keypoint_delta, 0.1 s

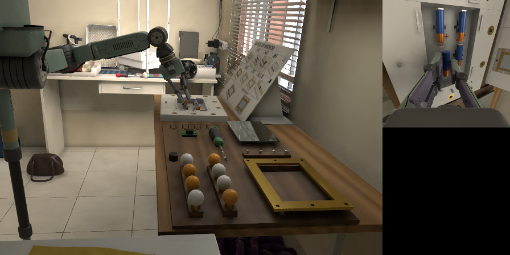R -12 309 1234, 43 90 3, 90 -43 6, 13. Base. Camera 366, 2 33 94, 100 -5 0

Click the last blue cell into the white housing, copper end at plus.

R500513500512494501488506499 B500500500
